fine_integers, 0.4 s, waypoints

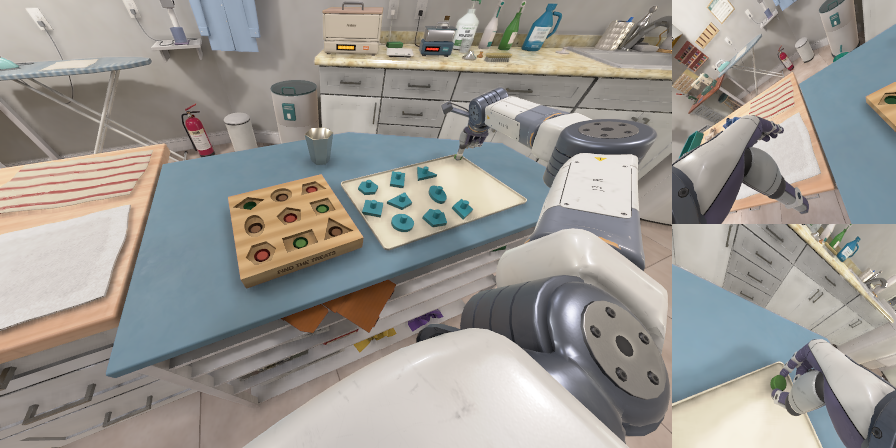R 499 -809 975, 0 0 -100, 46 -89 0, 10, tips 15 30 124, 15 66 126, 6 44 69, -10 40 61, -21 40 55. L 524 218 1253, 0 0 -100, -100 0 0, 96, tips 15 12 123, 21 -106 124, 4 -106 125, -13 -107 122, -28 -104 102. Base. Camera 118 -43 1391, 58 -37 -73, -53 -84 0
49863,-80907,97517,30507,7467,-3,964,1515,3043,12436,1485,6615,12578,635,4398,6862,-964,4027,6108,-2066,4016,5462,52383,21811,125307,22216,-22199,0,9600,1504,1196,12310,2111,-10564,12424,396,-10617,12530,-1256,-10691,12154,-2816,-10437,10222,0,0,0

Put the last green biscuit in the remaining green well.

51129,-74273,102768,30502,7480,21,0,1575,3991,12205,1660,5541,12302,637,4401,6448,-962,4078,5752,-2102,4097,5193,52353,21846,125315,22215,-22198,4,9600,1501,1195,12309,2112,-10564,12424,396,-10617,12530,-1257,-10691,12154,-2817,-10436,10223,5,44,1
